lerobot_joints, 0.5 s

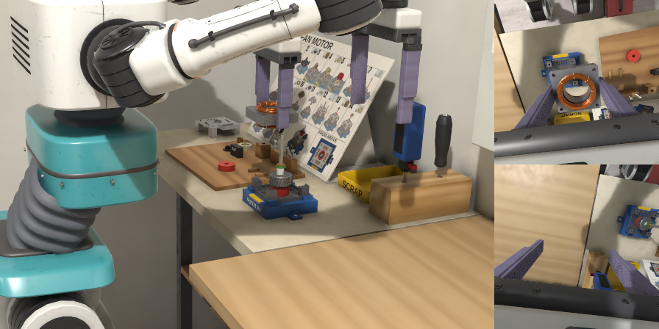R joints 119 41 -102 90 -69 98 -132, 481 -225 257, 0 0 -100, 0 100 0, 128. L joints 102 22 -89 100 -78 94 -101, 418 50 176, -1 1 -100, -1 100 1, 80. Torso joints 329. Base. Camera -267 -1302 575, 40 86 -31, 91 -42 2
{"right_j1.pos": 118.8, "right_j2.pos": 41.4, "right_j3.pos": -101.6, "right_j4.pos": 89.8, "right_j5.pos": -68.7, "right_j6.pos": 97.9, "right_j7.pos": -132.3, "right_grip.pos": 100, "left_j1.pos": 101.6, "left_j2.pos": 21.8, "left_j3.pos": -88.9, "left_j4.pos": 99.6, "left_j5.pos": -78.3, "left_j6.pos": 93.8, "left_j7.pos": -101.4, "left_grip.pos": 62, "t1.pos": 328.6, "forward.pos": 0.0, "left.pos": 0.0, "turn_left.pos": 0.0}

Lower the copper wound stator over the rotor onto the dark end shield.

{"right_j1.pos": 118.8, "right_j2.pos": 41.5, "right_j3.pos": -101.5, "right_j4.pos": 89.9, "right_j5.pos": -68.7, "right_j6.pos": 97.9, "right_j7.pos": -132.2, "right_grip.pos": 100, "left_j1.pos": 101.5, "left_j2.pos": 14.7, "left_j3.pos": -88.3, "left_j4.pos": 94.0, "left_j5.pos": -78.4, "left_j6.pos": 93.6, "left_j7.pos": -101.1, "left_grip.pos": 54, "t1.pos": 328.8, "forward.pos": -0.1, "left.pos": 0.0, "turn_left.pos": 0.0}
